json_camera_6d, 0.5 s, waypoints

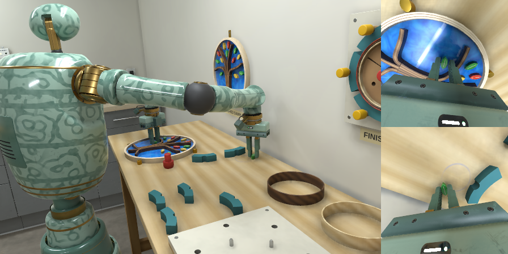R 233 99 1093, 8 96 26, -86 -6 51, 15. L -160 62 1330, 8 96 26, 70 -24 67, 21. Base. Camera 416, -8 -96 -26
{"right": {"position": [0.233, 0.099, 1.093], "rotation": [-0.502, 0.265, -0.823, -0.861, -0.061, 0.506], "gripper": 0.015}, "left": {"position": [-0.160, 0.062, 1.330], "rotation": [-0.711, -0.134, 0.690, 0.699, -0.240, 0.674], "gripper": 0.021}, "base": [0.000, 0.000, 0.000]}

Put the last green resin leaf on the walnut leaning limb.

{"right": {"position": [0.225, 0.054, 1.084], "rotation": [-0.465, 0.266, -0.844, -0.881, -0.051, 0.470], "gripper": 0.000}, "left": {"position": [-0.169, 0.016, 1.321], "rotation": [-0.712, -0.134, 0.690, 0.699, -0.240, 0.674], "gripper": 0.021}, "base": [0.000, 0.000, 0.000]}
